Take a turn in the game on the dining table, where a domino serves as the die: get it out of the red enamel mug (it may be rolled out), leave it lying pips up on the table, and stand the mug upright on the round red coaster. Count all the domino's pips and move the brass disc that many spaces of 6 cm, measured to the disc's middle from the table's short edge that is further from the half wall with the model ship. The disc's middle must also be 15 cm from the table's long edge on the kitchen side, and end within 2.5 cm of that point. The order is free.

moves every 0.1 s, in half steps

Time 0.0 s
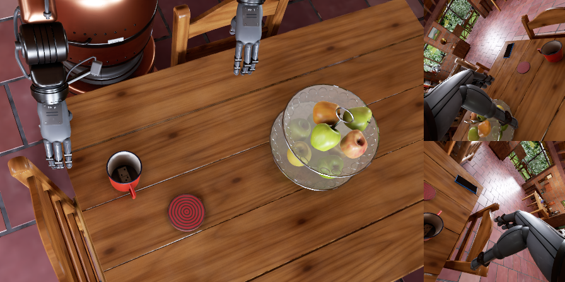C567 R463726335500600500512500401080t513490603i518589604m503590605r489590602e440646427 L547709387500600500487500599081t513510603i518411604m503411605r489410602e532634481

hold
Rt500499500i500502500
Rt500493497i500508496m500505498r500502499
Rt500486493i500515492m500511494r500508496
Rt499483489i500519487m500517488r500512493
Rt500486489r500518488
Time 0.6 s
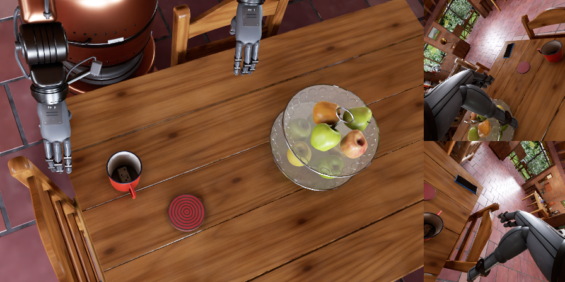C567 R463726335500600500512500401080t512475595i518604596m503603597r489599597e440646427 L547709387500600500487500599081t513510603i518411604m503411605r489410602e532634481

Rt499492493i500509492m500509493r500513490
Rt501496496i500504496m500506496r500508493
Rt501498498r500503497
Rt501500499i500498501m501500500r500499500
R499502502499500497500t500504503i500493505m500494504r500495504
